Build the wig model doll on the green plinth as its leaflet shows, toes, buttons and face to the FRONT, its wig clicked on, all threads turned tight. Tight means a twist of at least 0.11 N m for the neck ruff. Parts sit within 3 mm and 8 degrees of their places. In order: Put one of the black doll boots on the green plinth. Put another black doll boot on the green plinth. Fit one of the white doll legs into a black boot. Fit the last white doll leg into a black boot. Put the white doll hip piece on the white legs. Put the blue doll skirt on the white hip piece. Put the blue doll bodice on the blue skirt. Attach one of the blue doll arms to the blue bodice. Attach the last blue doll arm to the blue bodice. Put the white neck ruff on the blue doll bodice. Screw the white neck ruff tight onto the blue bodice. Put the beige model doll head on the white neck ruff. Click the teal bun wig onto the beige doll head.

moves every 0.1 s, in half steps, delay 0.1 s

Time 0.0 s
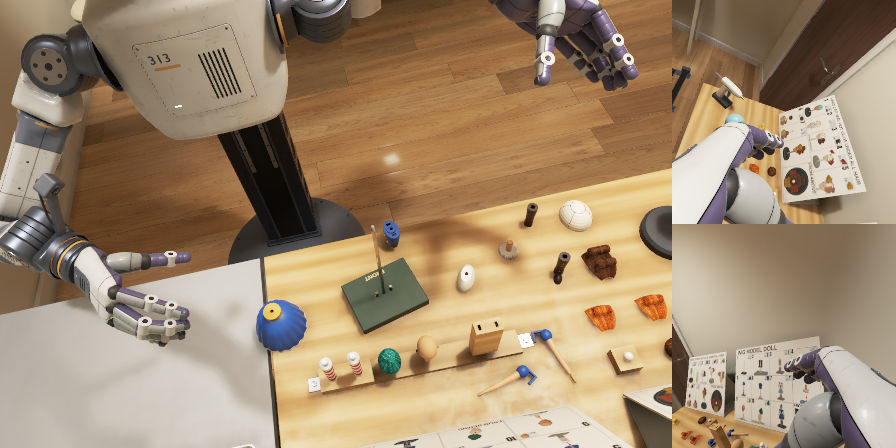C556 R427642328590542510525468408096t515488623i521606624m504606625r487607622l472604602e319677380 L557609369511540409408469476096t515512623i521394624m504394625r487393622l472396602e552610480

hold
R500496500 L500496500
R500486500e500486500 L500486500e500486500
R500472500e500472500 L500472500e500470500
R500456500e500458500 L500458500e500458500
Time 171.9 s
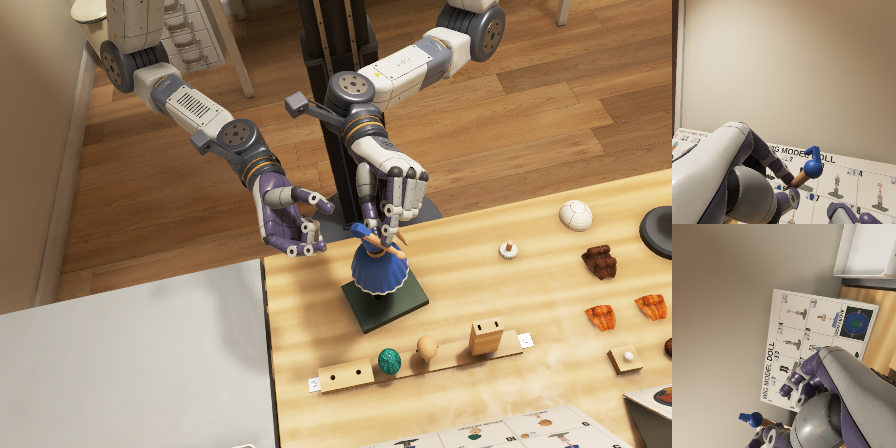C556 R477636342584468456473547416020t515522624i515571625m506544574r490540566l478539560e387639442 L495638338487550414431557544000t515464624i517445626m506455562r489457556l478458551e539649449

hold
R500500500
L500500500
hold
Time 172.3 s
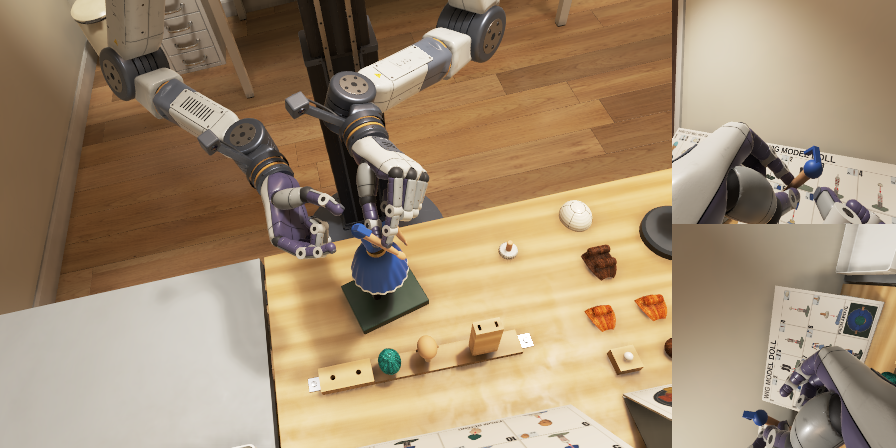C556 R478636341584468456473546416020t515522624i515571625m506544574r490540566l478539560e387639440 L495637338487550414431557544000t515464624i517445626m506455562r489457556l478458551e539649449

hold
hold
L500502500
L500502500
hold
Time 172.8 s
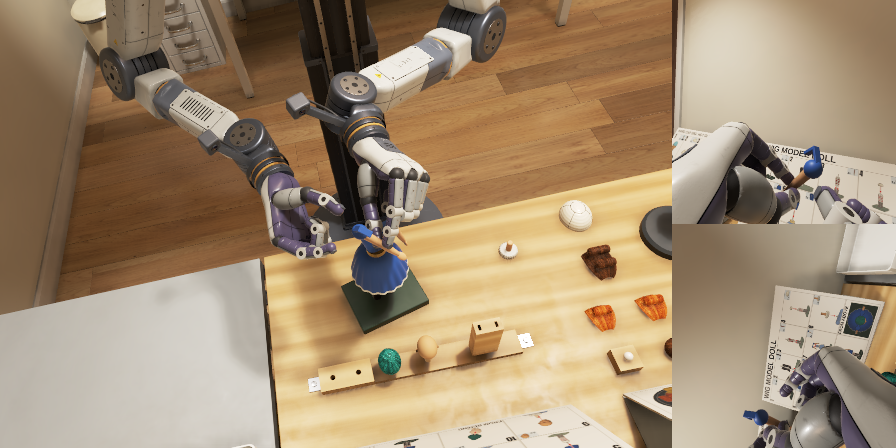C556 R478636341584468456473546416020t515522624i515571625m506544574r490540566l478539560e387639440 L495638337487550414431557544000t515464624i517445626m506455562r489457556l478458551e539649449

hold
R513496492498496500500
R525492484494494501500
R532488479494494501500
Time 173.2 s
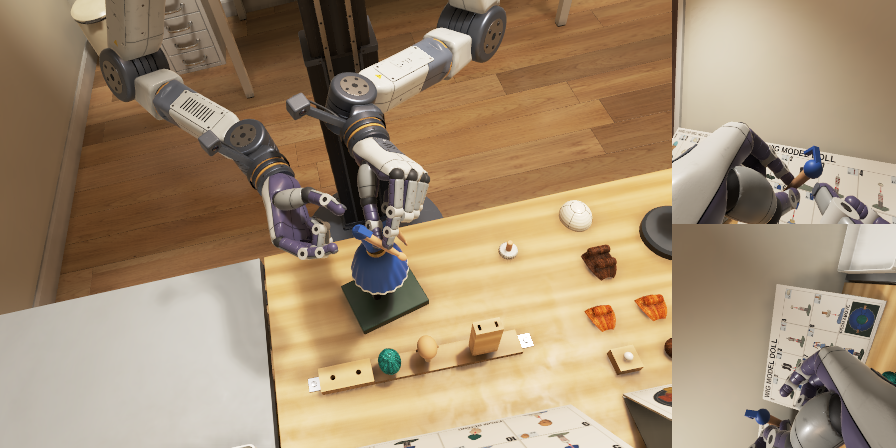C556 R480635340585467458475545414020t515522624i515571625m506544574r490540566l478539560e388640438 L495638337487550414431557544000t515464624i517445626m506455562r489457556l478458551e539649449

R531490481
R529490486498498502500
R524492490
R513494494
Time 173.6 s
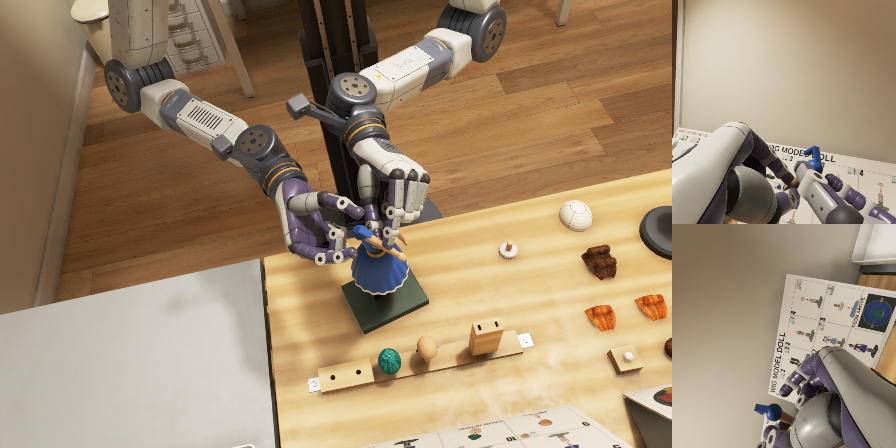C556 R486633337586467460476543413020t515522624i515571625m506544574r490540566l478539560e391641432 L495638337487550414431557544000t515464624i517445626m506455562r489457556l478458551e539649449

hold
hold
hold
R500500500t500504500i500496500 Lt503488496i501510496
hold
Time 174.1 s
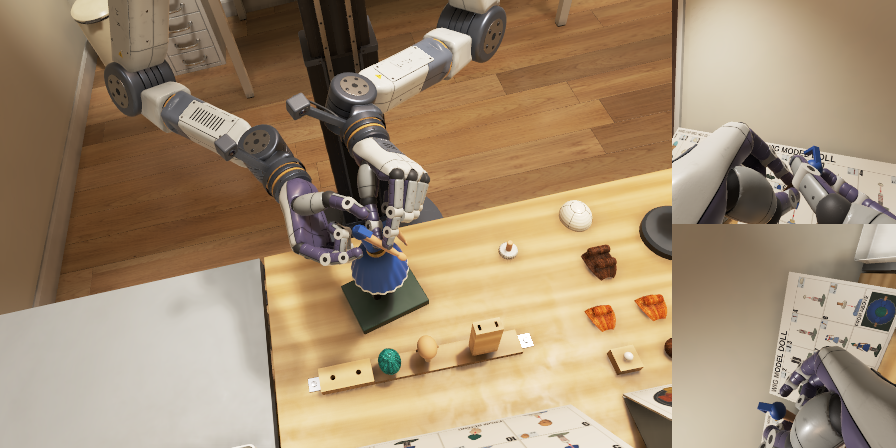C556 R487633337586467460476543413020t515522624i515571625m506543574r490540566l478539560e391641431 L495638337487550414431557544000t515464624i517445626m506455562r489457556l478458551e539649449

Ri500496500
Rt500503500i500496500
Ri500496500
Rt500503500i500496500
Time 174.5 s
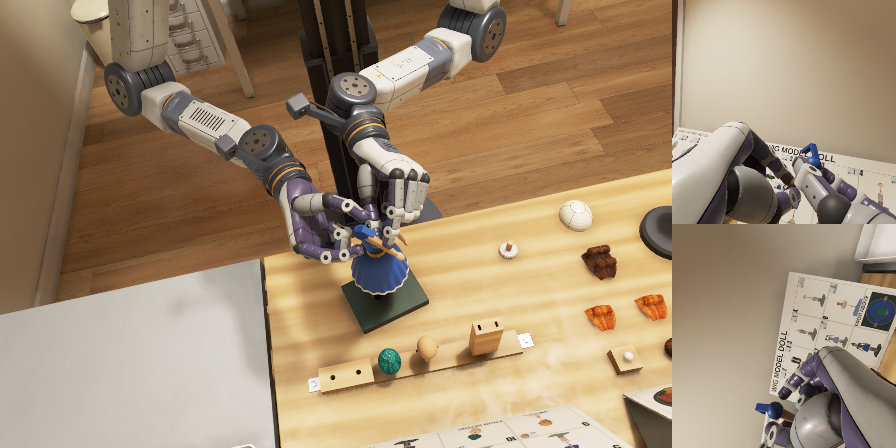C556 R487633337586467460476543413013t515527624i515566625m506543574r490540566l478539560e391641431 L495638337487550414431557544000t516464624i516445625m506455562r489457556l478458551e539649449

Rt500503500i500496500
Ri500496500
Rt500503500i501495500
Rt500503500i501495500
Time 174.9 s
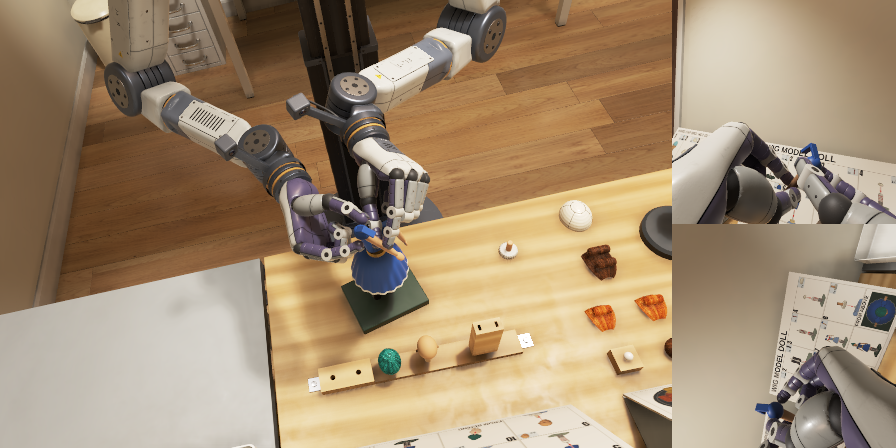C556 R487633337586467460476543413008t515530624i515562625m506543574r490540566l478539560e391641431 L495638337487550414431557544000t516464624i516445625m506455562r489457556l478458551e539649449

Rt500503500i501495500
Rt500502500i500497499r500500499
Rt501506498i501493497m500500497r500500497l501500498
Rt501510497i501491496
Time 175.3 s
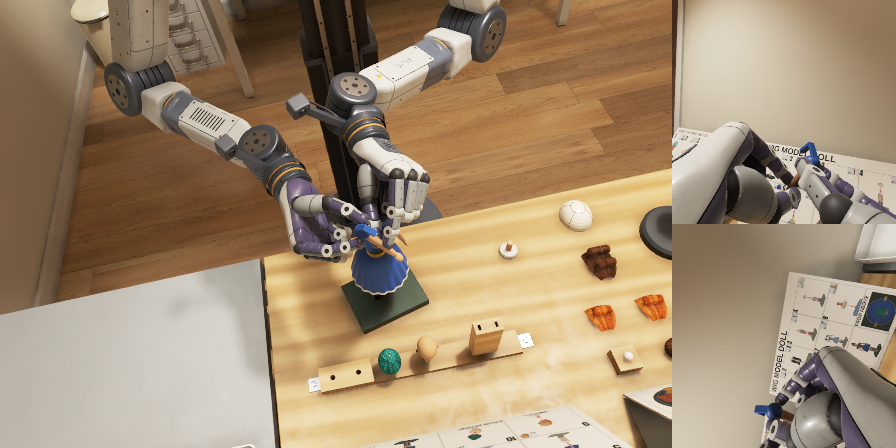C556 R487633337586467460476543413006t515530624i516559626m506544574r490540566l478539560e391641431 L495638337487550414431557544000t517464624i516445625m506455562r489457556l478458551e539649449

Ri501492497m500500497r500500497l501500497
Rt501510497i502491497m500500497r500500497 Lt500488496
Rm500500497r500500497l501500497
Rt501510497m500500497r500500497
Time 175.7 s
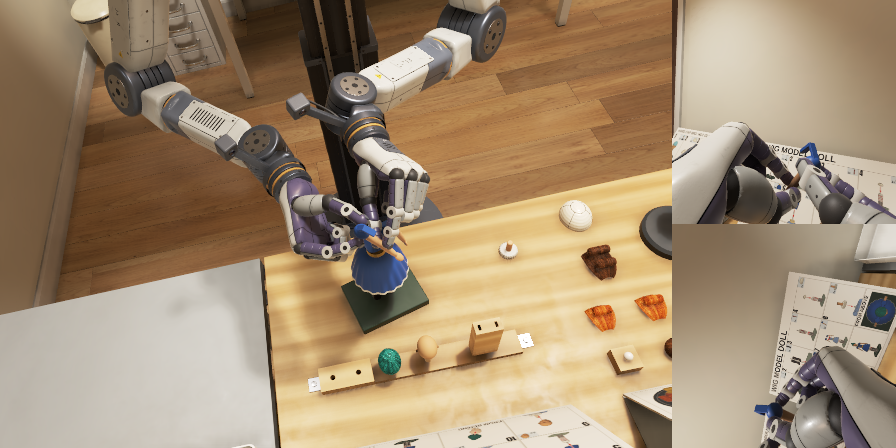C556 R487633337586467460476543413004t515531624i516558625m506544570r490540562l479539556e391641431 L495638337487550414431557544000t516464624i516445625m506455562r489457556l478458551e539649449

Ri501490497m500500497r500500497l500500498
Rm500500497r500501497l500500498 Lt500491497i501508497
Rm500500497l500500498 Lt500497499i500503499
Lt500501500i500499500
